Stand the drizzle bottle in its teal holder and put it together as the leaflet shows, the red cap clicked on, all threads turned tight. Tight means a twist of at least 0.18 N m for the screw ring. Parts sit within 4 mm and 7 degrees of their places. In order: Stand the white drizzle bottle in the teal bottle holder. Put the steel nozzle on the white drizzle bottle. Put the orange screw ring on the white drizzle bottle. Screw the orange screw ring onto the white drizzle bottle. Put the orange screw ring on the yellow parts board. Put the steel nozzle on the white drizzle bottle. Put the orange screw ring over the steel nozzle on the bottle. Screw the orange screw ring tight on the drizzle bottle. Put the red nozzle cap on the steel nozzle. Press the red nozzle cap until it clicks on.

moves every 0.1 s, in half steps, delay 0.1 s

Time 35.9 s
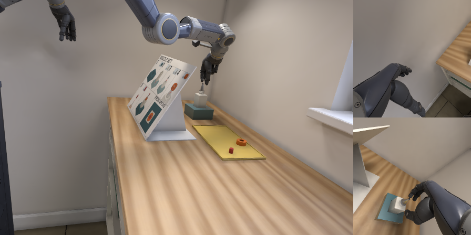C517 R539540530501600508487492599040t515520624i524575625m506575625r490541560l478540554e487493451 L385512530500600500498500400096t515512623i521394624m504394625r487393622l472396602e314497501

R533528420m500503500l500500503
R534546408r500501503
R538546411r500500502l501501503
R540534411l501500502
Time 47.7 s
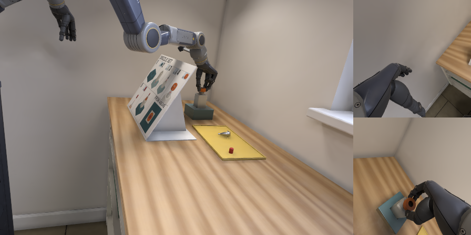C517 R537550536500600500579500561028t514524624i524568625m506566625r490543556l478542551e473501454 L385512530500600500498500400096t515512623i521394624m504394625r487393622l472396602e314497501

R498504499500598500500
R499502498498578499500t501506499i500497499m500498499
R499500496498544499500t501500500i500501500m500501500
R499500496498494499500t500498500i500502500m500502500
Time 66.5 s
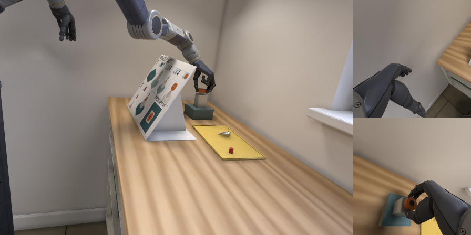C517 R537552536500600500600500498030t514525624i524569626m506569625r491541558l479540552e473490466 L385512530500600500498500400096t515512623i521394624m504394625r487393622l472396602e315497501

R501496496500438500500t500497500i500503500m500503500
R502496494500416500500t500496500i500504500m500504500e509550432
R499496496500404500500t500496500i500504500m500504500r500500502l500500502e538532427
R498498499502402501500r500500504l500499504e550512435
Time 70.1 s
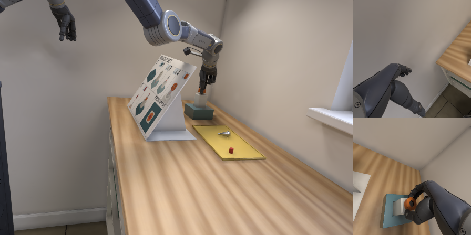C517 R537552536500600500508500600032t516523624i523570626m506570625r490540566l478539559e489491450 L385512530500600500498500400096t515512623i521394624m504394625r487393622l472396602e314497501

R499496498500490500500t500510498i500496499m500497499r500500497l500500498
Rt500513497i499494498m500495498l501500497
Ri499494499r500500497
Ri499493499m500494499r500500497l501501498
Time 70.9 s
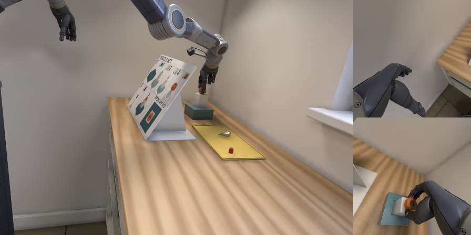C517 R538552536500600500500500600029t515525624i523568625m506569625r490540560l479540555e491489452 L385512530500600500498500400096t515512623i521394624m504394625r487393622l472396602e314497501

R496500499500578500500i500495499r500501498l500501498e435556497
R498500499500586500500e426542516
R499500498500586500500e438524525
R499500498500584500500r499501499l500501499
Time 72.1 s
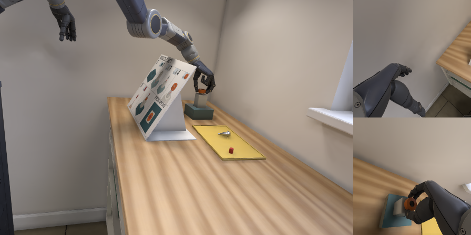C517 R537552536501600500600499496031t514523624i524569626m506570625r490541556l478542551e473490467 L385512530500600500498500400096t515512623i521394624m504394625r487393622l472396602e315497501

R502498494500412500500t500496500i500505500m500504500e509550432
R501496496501404498500e538532427
R499496498502406499500i500503500m500502500r500500502l501499502e552512437
R498500499502412501500r500499506l501499503
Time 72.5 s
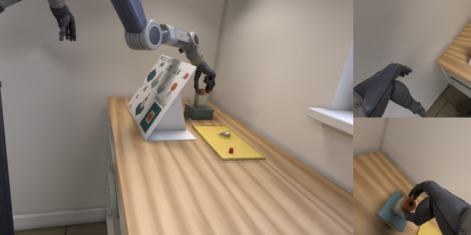C517 R537552536500600499580500561040t514519624i524574626m506574625r490541557l478542552e478500450 L385512530500600500498500400096t515512623i521394624m504394625r487393622l472396602e314497501

R500498500502416501500t501504500i499496500m500497500r500499509l501498507
R500498500502418501500t501505500i499494500m500495500e546470498
R501498498499420502500t501505500i500494500m500495500
R501496496499430502500t500504500i500495500m500495500
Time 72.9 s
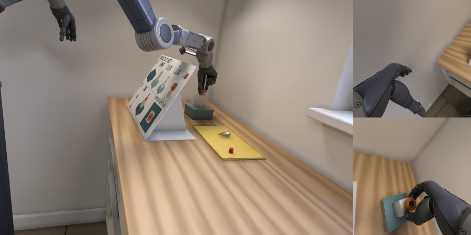C517 R537552536501600500535500594035t515522624i523571626m506572625r490540565l479539558e484497448 L385512530500600500498500400096t515512623i521394624m504394625r487393622l472396602e314497501

R499494498502456501500t500501500i500498500m500499500
Rt500506499i499496499m500498499r500500499l500500499
R499500498502510501500t500511497i499495498m500497498r500500497l500500497
R498500499500534500500t500513497i499494498m500496498l501500497
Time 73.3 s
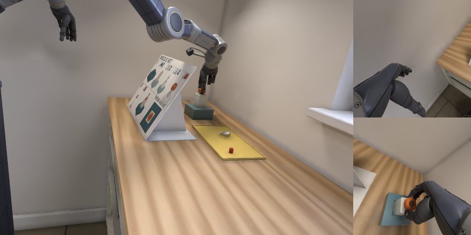C517 R537552536500600500502500600030t516523624i523569626m506568625r490540565l478539559e489491451 L385512530500600500498500400096t515512623i521394624m504394625r487393622l472396602e314497501

R496500499500562500500t500513497i499492498m500494498r500500497e453548490
R496498499500580500500t501512498r500500497l501501498e428550506
R499498498500586500500l501501498e429534519
R501498498501584498500t503512498r500500497l500500498
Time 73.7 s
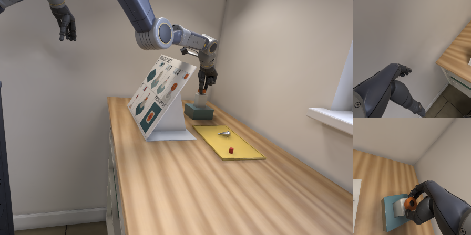C517 R537552536499600500549500587029t514524624i524568625m506568625r490540561l479540555e477500451 L385512530500600500498500400096t515512623i521394624m504394625r487393622l472396602e315497501

R501500498501582498500t503513497i499493499l500500498
R501498498500584500500m500495499r500501497l500500498
R501498498498586499500
R501500498498590499500l500501498
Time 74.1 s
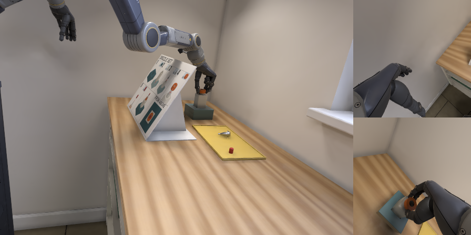C517 R537552536499600501588500548029t514524624i524568626m507568625r490540559l479540553e472500456 L385512530500600500498500400096t515512623i521394624m504394625r487393622l472396602e315497501

R499498498501580498500t501508499i500496499m500497499l500501499
R499496498501550498500t500501500i500499500m500499500r500500501l500500501
R499496498498510499500t500499500i500501500m500501500
R499496498498462499500t501498500i500503500m500503500
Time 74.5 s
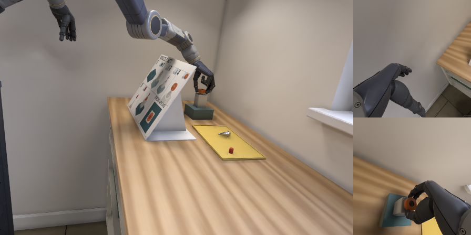C517 R537552536500600501600500496030t514523624i524568626m507568625r490541558l478541552e473490467 L385512530500600500498500400096t515512623i521394624m504394625r487393622l472396602e315497501

R499498496500428500500t501497500i500504500m500504500
R502498492502412501500t500495500i500506500m500505500r500499501l500499501e514548431
R501496496502404501500t500497500r500500502l500500503e543526429
R498498499500406500500r500500502l500500503e554506442
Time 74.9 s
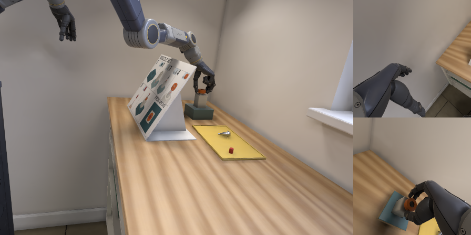C517 R537552536500600500588500548040t515519625i524574626m507574625r490540559l478540553e476500452 L385512530501600500498500400096t515512623i521394624m504394625r487393622l472396602e314497501

R499500498500414500500m500501500r500501504l500500503
R501500498502418501500t500506500i500493500m500495500r500500506l501499504
R500498500502418501500
R501498498500418500500t500505500i500493500m500495500
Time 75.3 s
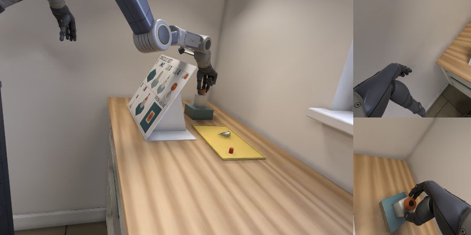C517 R537552536500600500547500589039t515520625i524574626m507574625r490540564l478540557e482499448 L385512530500600500498500400096t515512623i521394624m504394625r487393622l472396602e315497501

R499496498500434500500t500505500i500496499m500495500l500500501
R499496498502462501500t500505499i499496499m500499499r500500499
R499498498502490501500t500510498i499495499m500497499r500500497l500500498
R499500498500514500500t500514496i499493498m499496498
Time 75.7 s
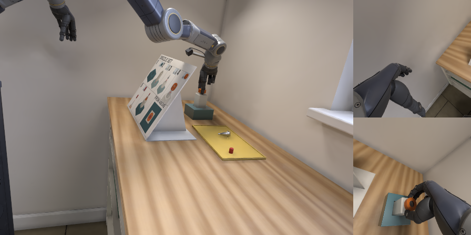C517 R537552536500600500501500600031t515523625i524568626m507569625r490540566l479539560e489490452 L385512530500600500498500400096t515512623i521394624m504394625r487393622l472396602e315497501

R497500497500542500500t500513497r500500497l501500497
R495500497500568500500t501513497i499491498m500493498r500500497l501501497e451548489
R499500498500582500500e431544511
R501500498500584500500r500500497l500500498e436528523
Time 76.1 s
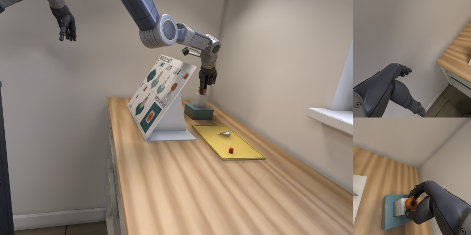C517 R537552536500600500530500595029t514525624i524568625m506570625r491540562l479539556e483497450 L385512530500600500498500400096t515512623i521394624m504394625r487393622l472396602e314497501

R499500498500582500500i499493498l500500498
R498500499500582500500t503513497r500500497l500500498
R498500499498584499500
R499500498498588499500r499501498l500501498
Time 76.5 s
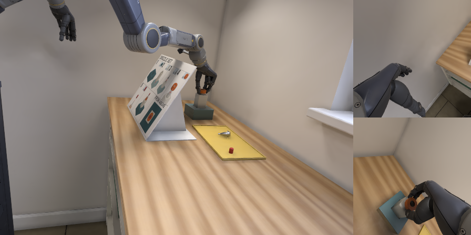C517 R537552536499600501581500559029t514524624i524567625m507569625r491540559l479540553e473501454 L385512530500600500498500400096t515512623i521394624m504394625r487393622l472396602e315497501

R501500498500590500500
R501498498500574500500t501507498i499497499m500497499
R499496498500544500500t499500500i500501500m500501500r501499501l500499501
R499496498500500500500t500499500i500502500m500502500
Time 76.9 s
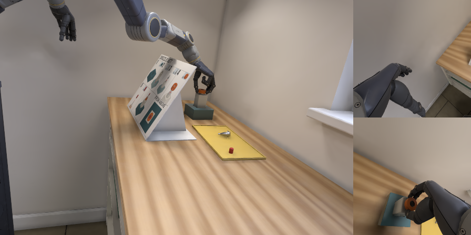C517 R537553536500600500600500501029t514524624i524567625m507569625r490541557l478541552e473491466 L385512530500600500498500400096t515512623i521394624m504394625r487393622l472396602e315497501

R499496498500452500500t500498500i500503500m500503500
R500498494500424500500t501497500i500503500m500503500
R502496494501410498500t501495500i500505500m500504500r500500502l501500502e520544431
R501496498501404498500t501497500l500500503e550522428
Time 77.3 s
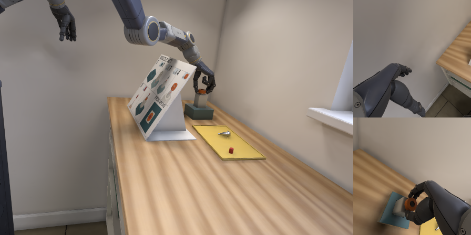C517 R537552536499600500596501527035t514521624i524571625m507572625r491540558l478540553e471497460 L385512530500600500498500400096t515512623i521394624m504394625r487393622l472396602e315497501

R499500498502406501500r499501504e554504444
R499500498501414502500r499500504
R500498500502418501500t501506500i499495500m499495500r499500505l501499504
R500498500500420500500r500500504
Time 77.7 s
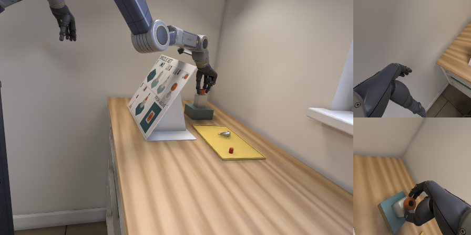C517 R537552536500600499557500582041t514518624i524575625m507575625r490540562l478540556e481499448 L385512530500600500498500400096t515512623i521394624m504394625r487393622l472396602e314497501

R499498496500420500500i500495500m500495500
R499496498502440501500t500504500i500495500m500495500
R501496498502468501500t500502500i500499500m500499500
R499496498500486500500t500508498i499497499m500498499r500500498l500501498
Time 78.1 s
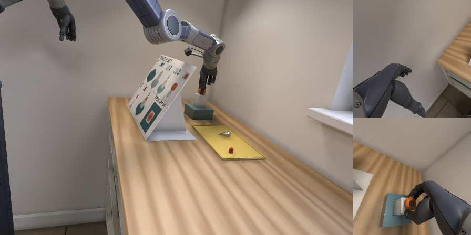C517 R537552536500600500505500600031t516523624i524569626m506569625r490540566l479539559e489491452 L385512530500600500498500400096t515512623i521394624m504394625r487393622l472396602e314497501

Rt500513497i499495498m500497498r500500497l500500497
Rm500496498r500500497l501500497
Rt499512497i500493498m500494498r500500497l501501498
Rr500500497l501501498
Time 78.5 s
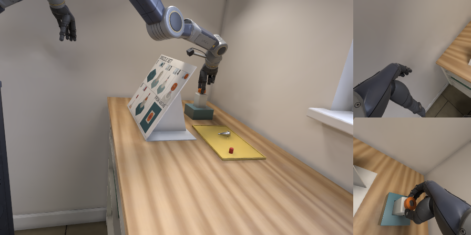C517 R537552536500600500499500600029t516525624i523569625m506569625r490540563l479539556e490489453 L385512530500600500498500400096t515512623i521394624m504394625r487393622l472396602e314497501

R499500498500508500500t500521494i499489498m500490497r500500497l500500498
R499502498500522500500t501527492i498486497m500487496r500500497l500500498
R497502497500546500500t502527491r500500497l500500498
R497500497500566500500i498486496m499486495l500501498
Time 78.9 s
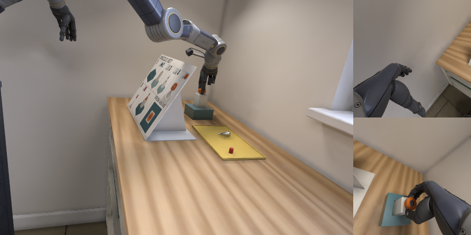C517 R538552536500600500507500600027t514526624i524568625m506569625r490540560l479540554e489491452 L385512530500600500498500400096t515512623i521394624m504394625r487393622l472396602e314497501

R497500497500578500500t504527491r500501498e447542498
R498500499500582500500l500501499e437532519
R499500498500582500500
R499500498498584499500t505527491r499501499l500501499
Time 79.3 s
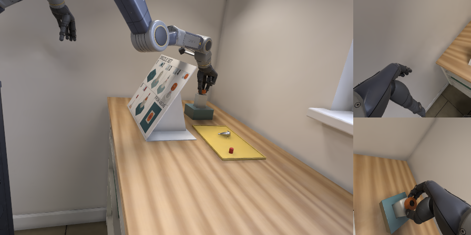C517 R537553536499600500565500576027t514526624i524568625m506568625r491541557l479541552e476501451 L385512530500600500498500400096t515512623i521394624m504394625r487393622l472396602e315497501

R501500498499566498500
R501500498501532498500
R501498498i497486496m500487495r500502499
hold
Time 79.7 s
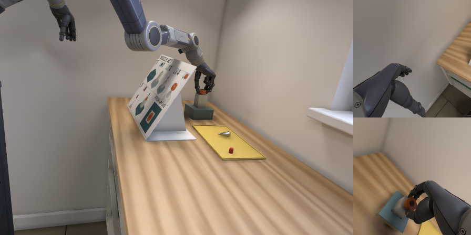C517 R537553536500600500589500546027t515526624i524568625m506568625r490542556l478542551e474500455 L385512530500600500498500400096t515512623i521394624m504394625r487393622l472396602e315497501

hold
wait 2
R501500498
hold
hold
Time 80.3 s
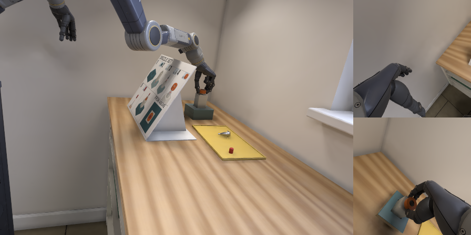C517 R537553536500600500589500547027t515526624i523568625m506568625r490543556l478542551e474500455 L385512530500600500498500400096t515512623i521394624m504394625r487393622l472396602e315497501

R499500498500530500500
R499502498500558500500
R498502499500568500500
R500502500500564500500
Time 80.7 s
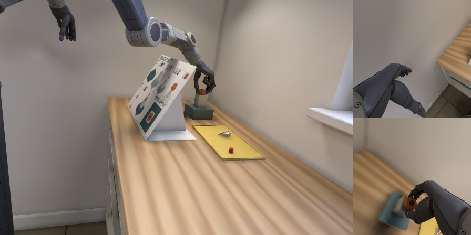C517 R537553536500600500598500520027t515526624i523568625m506568625r490543556l478542551e474497459 L385512530500600500498500400096t515512623i521394624m504394625r487393622l472396602e315497501

R501500498501540498500
Rt507528490
R502500494500502500500
hold
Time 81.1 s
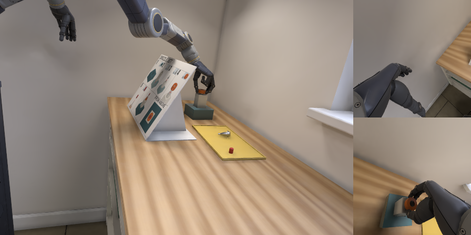C517 R537553536500600500600500496027t512526624i523567625m506568625r490543556l478542551e474490467 L385512530500600500498500400096t515512623i521394624m504394625r487393622l472396602e315497501

R501500496500504500500t509528490
R501500498500518500500
R501500498500530500500
R499500496500524500500
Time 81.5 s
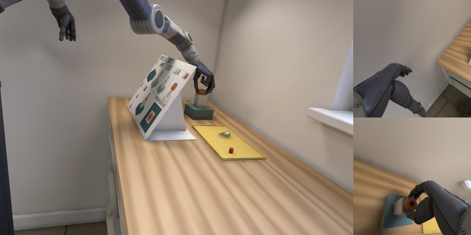C517 R537553536500600500599500487027t513526624i524567625m506568625r490543556l478542551e475487469 L385512530500600500498500400096t515512623i521394624m504394625r487393622l472396602e315497501

R499500496
hold
Rt510528490
Rt508522494i498490497m500490497
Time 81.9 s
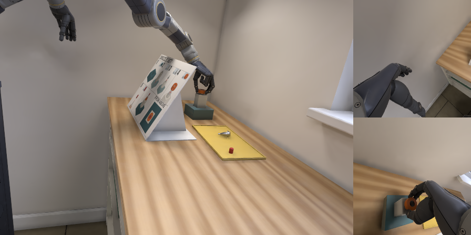C517 R537553536500600500598500481027t512525624i524567625m506568625r490543556l478542551e475481473 L385512530501600500498500400096t515512623i521394624m504394625r487393622l472396602e315497501

R500498494500506500500t503507499i499496499m500497499
R500496494500508500500t500499500i500501500m500501500
R501496496500488500500t500498500i500502500m500502500
R499498498500464500500t501498500i500504500m500503500
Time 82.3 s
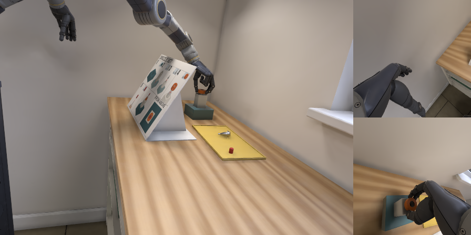C517 R537552536500600500598500479031t511523624i524568625m506569625r490543556l478542551e475479474 L385512530500600500498500400096t515512623i521394624m504394625r487393622l472396602e315497501

R498498493500454500500t501497500i500504500m500504500
R499496496502444501500t502495500i500505500m500506500r500498504l500498504
R499498498502428501500t502496500m500503500r500499503l500499503
R499498498500418500500t502498500r500498506l500498506
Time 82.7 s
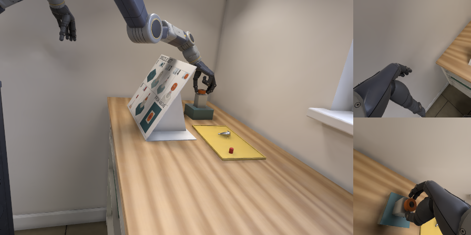C517 R537552536499600500598501519040t513519624i524574625m506575625r490542558l478540553e474494463 L385512530500600500498500400096t515512623i521394624m504394625r487393622l472396602e315497501

R501498498501414498500i500501500r500499504
R501498498501416498500r500500504l500500503e522510464
R499500498500418500500t501500500r500500502l501500502
R499498498500418500500t501505500i500496500m500495500r500499503l501500502e546482483
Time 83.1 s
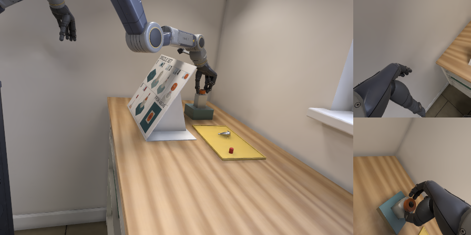C517 R537552536500600500568500574042t514518624i524575625m506575625r490541563l478540558e475501452 L385512530500600500498500400096t515512623i521394624m504394625r487393622l472396602e315497501

R501498498502418501500
R501498496500422500500i500495500m500495500
R499498498500446500500t500504500i500496500m500495500
R499498498502472501500i500496500m500495500
